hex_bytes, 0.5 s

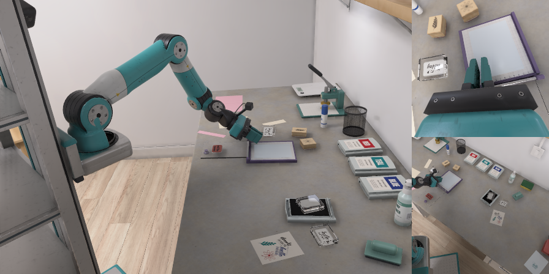R 137 638 1247, 81 56 -20, -23 0 -97, 7. Camera 686, -4 45 89, 100 9 0

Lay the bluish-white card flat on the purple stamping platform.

A2C8045618027FE800000
